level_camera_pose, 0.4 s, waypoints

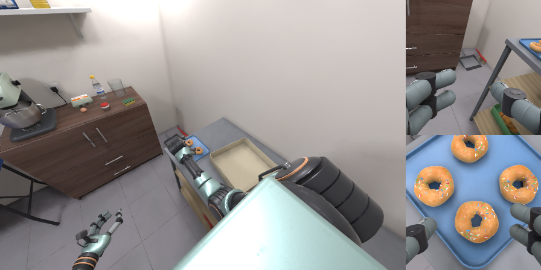R -106 690 531, 6 85 52, 100 -6 -1, 73, tips 0 -46 146, 12 44 147, -12 44 146. L -382 645 166, -9 35 93, 96 -21 17, 34, tips 0 26 146, 12 -25 147, -12 -25 146. Base. Head -38 45. Camera 770, 0 71 71, 100 0 0
R474672383506585552600494499073t500500500i500500500m500500500 L404661292491535593596479517034t500500500i500500500m500500500 B500500500 E500500

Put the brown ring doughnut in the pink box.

R474672383508585552600492497072 L405661292490535593596479518033i500501500 E501500
